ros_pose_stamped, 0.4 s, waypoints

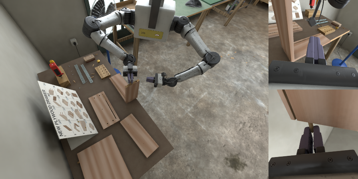R 624 -70 1060, 97 24 0, -24 97 0, 6. L 514 44 961, 7 -100 0, -100 -7 0, 0. Base. Camera 1087 9 1700, -53 -6 -85, -18 98 5
right_pose: {position: {x: 0.6235, y: -0.0700, z: 1.0598}, orientation: {x: -0.088, y: 0.701, z: 0.086, w: 0.703}}
right_gripper: {position: 0.0064}
left_pose: {position: {x: 0.5142, y: 0.0439, z: 0.9611}, orientation: {x: 0.519, y: -0.482, z: 0.517, w: 0.481}}
left_gripper: {position: 0.0000}
base: {forward: 0.0000, left: 0.0000, turn_left: 0.000}

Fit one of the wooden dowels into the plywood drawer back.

right_pose: {position: {x: 0.6243, y: -0.0703, z: 1.0537}, orientation: {x: -0.088, y: 0.701, z: 0.087, w: 0.702}}
right_gripper: {position: 0.0000}
left_pose: {position: {x: 0.5143, y: 0.0437, z: 0.9613}, orientation: {x: 0.519, y: -0.482, z: 0.517, w: 0.481}}
base: {forward: 0.0000, left: -0.0001, turn_left: 0.000}
